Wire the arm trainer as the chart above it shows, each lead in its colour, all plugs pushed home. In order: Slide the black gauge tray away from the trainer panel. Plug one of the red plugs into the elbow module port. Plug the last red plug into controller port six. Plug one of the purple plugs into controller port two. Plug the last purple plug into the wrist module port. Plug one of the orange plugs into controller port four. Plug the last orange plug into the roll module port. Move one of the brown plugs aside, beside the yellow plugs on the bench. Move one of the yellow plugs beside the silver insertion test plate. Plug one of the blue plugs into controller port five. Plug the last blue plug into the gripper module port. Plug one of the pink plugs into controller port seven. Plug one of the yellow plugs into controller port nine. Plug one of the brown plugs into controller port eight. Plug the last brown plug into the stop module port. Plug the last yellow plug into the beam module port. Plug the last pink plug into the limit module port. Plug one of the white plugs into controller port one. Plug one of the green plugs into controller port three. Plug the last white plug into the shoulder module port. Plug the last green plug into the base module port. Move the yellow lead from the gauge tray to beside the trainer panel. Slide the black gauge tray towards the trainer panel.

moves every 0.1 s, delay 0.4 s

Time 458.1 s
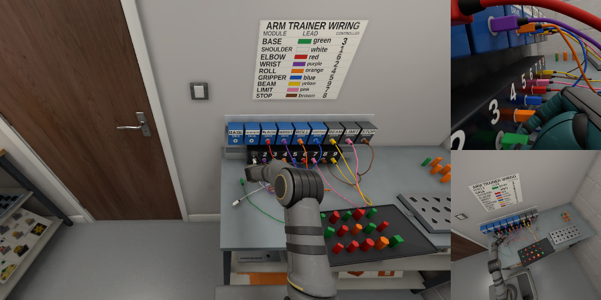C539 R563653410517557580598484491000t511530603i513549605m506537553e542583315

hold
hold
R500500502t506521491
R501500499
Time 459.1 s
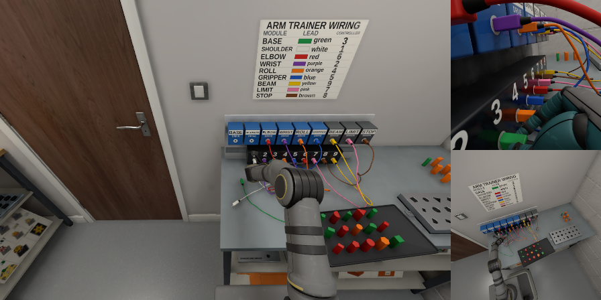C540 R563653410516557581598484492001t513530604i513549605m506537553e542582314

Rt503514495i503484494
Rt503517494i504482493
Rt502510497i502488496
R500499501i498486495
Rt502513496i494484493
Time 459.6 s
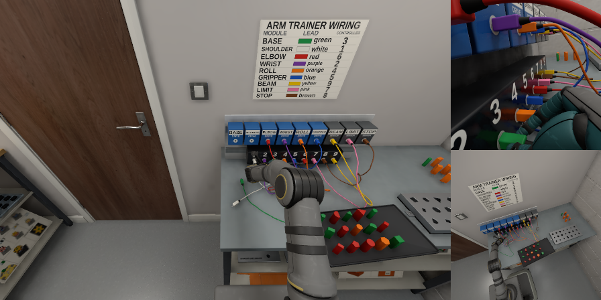C540 R563653410516557580598484492002t514529604i513549605m506538552e542582314

Rt504512496i499487494
Rt505511497i501490496
Rt502506498i500495498
Rt499500500i501500500
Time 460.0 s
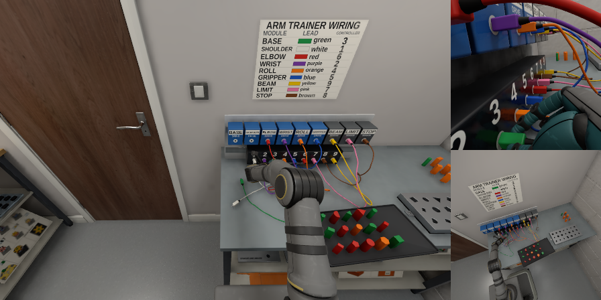C540 R563653410516557581598484491002t513529604i515549606m506538552e542582314

Rt499499500i500501500
Rt500498500i500501500
Rt501498500i500502500
Rt501497500i500502500
Rt500494500i500507500m500499504
Rt500496500i499506500m500499505
Rm500500505
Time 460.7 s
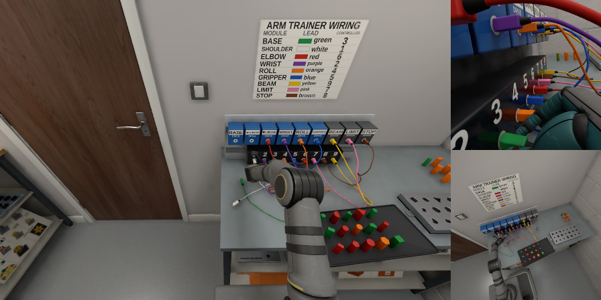C540 R563653410516557581598484492006t513526604i514551606m506538552e542582314

Rm499500505
Rm499500505
Rm500499503
Rm500499502
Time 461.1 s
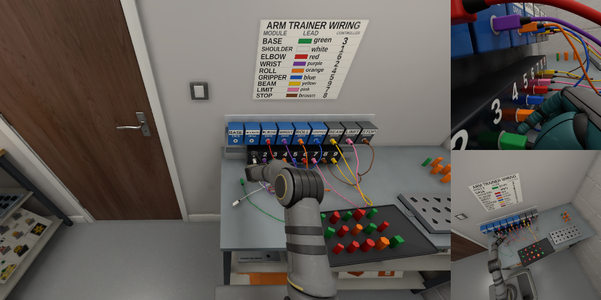C540 R563653410516557580598484492013t513522604i513557606m506537556e542582314

Rm500500501
Rm500500501
hold
R500498499
R499490496500502500500
R496482493501503500500
R487478493503508499500
R477480495504512498500
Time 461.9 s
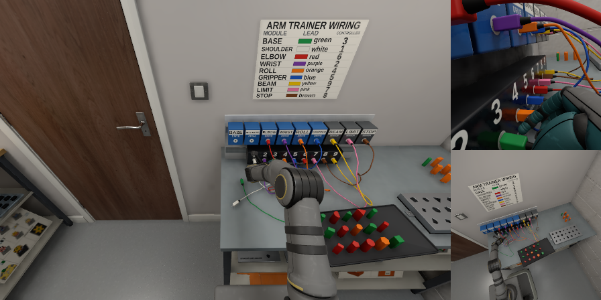C540 R563653410516557581598484492013t513521604i513558606m505537562e542582314

R469485497504513498500
R466489496501511498500
R467490492497504499500
R468491487492497501500
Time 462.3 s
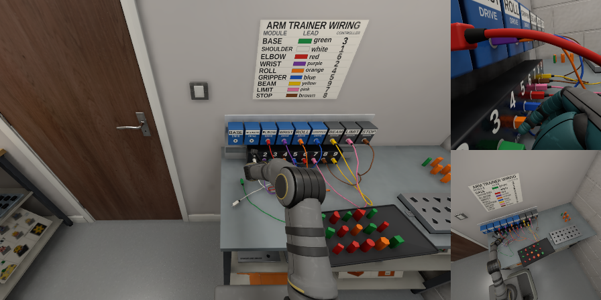C540 R561647408520555581598484486013t513521604i513558606m505537562e539580313

R469491483487491502500
R468493480483485503500
R463496479480477501500
R456501479479470500500
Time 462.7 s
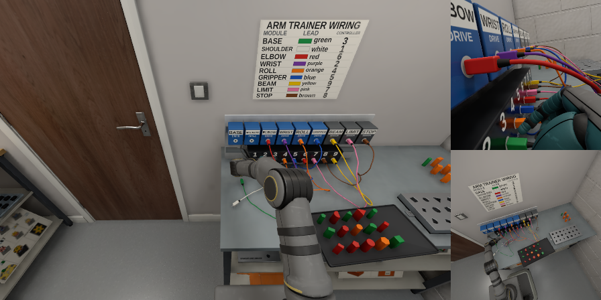C540 R550643406530555578596482477013t513521604i513558606m505537562e534581313

R451506482480463498500e508476479
R451510485481460496500e509481482
R454512488484458494500
R457514490486457493500
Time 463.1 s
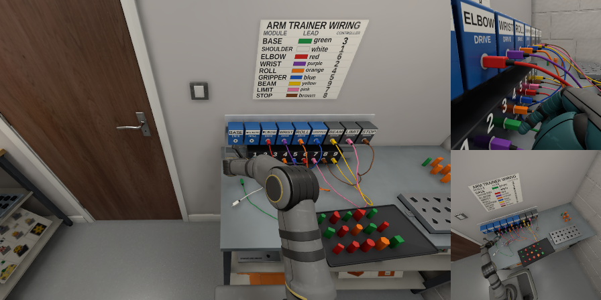C540 R538642400514569571598482498013t513521604i513558606m505537562e535572306

R460514490489456492500
R464514490491456492500
R470511487493455493500
R477509483494455495500
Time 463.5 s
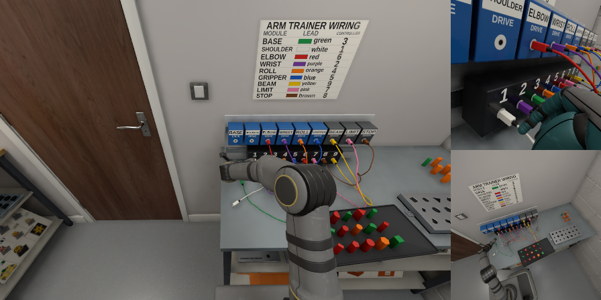C540 R521646395490583555588481544013t513521604i513558606m505537562e537567301

R486502473491456499500
R493497462486457502500
R498492453480459503500
R502490449477461503500e490484472
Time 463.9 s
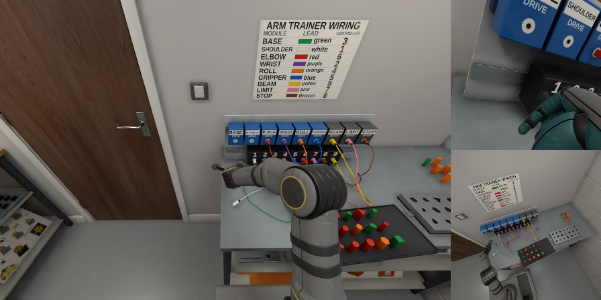C540 R509650391475589537554481582013t513521604i513558606m505537562e540564298

R511496455480461506500e500493487
R522505464487462512500e519505505
R536516477493465521500
R543522487496470528500
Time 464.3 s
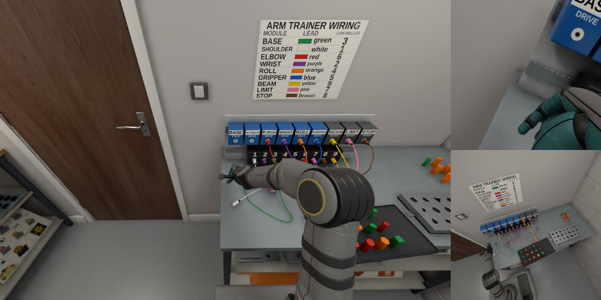C540 R505650378463592508509495599013t513521604i513558606m505537562e542559289

R541522494497478527500
R534519498498484523500
R521512499499491514500
hold
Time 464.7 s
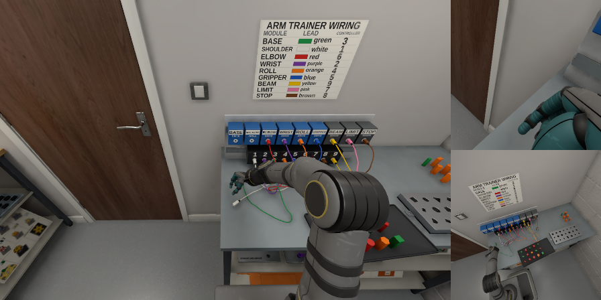C540 R511652365454586476467508594013t513521604i513558606m505537562e551562294

R503502500
hold
hold
hold
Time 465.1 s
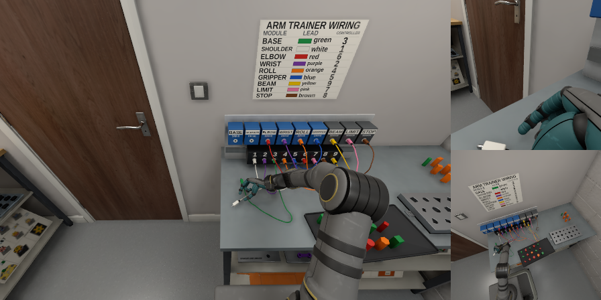C540 R520657363441573466450500587013t513521604i513558606m505537562e560571300

R492503498500499500500
R484507495500497500500
R478512493
R479514493500497500500
R485515495
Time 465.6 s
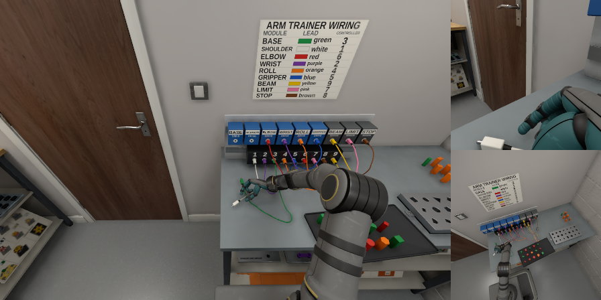C540 R521658363440572465449500586013t513521604i513558606m505537562e561572301

R491514497
R496510499
hold
hold
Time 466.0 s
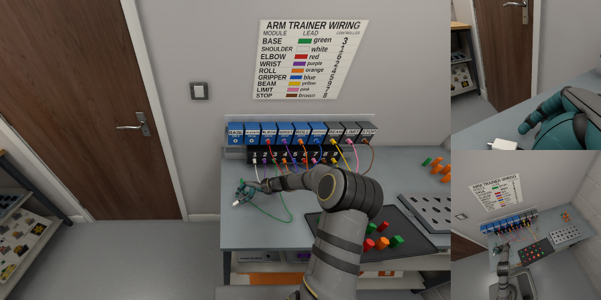C540 R515661361441572463447500585013t513521604i513558606m505537562e560574303

R500500500
hold
hold
Rt500505500i500494500
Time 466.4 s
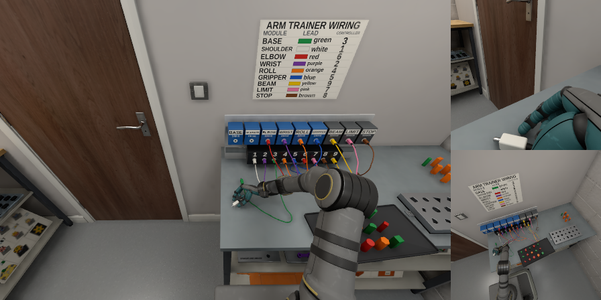C540 R513664361441572463446500584013t513521604i513558606m505537562e560575304

hold
Ri500494500
Rt499504500i500494500
Rt499504500i500494500
Rt500504500i501493500
Rt500503499i501495498
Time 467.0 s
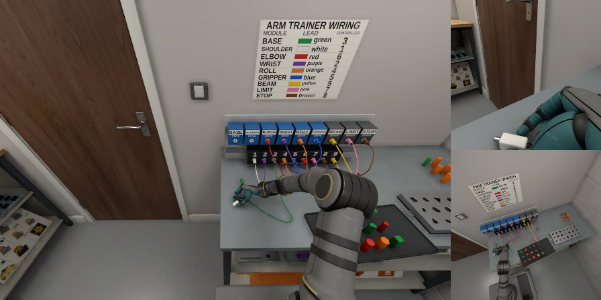C540 R513665361441572463446500584007t513525605i513553606m505537562e560575304

Rt500508497i501491496m500500499
Rt501510496i502490495m500500497
Rt500507498i501494498
Rm500500497
